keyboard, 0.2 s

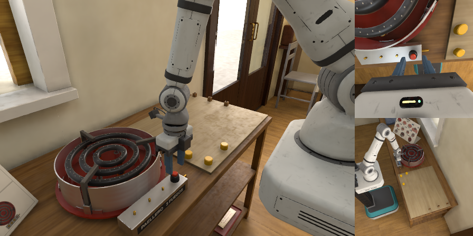R -6 436 534, 0 100 0, 62 0 78, 44. Base. Camera 535, 0 46 89, 100 0 0

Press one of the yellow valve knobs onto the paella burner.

> d7 r3 w21 z2
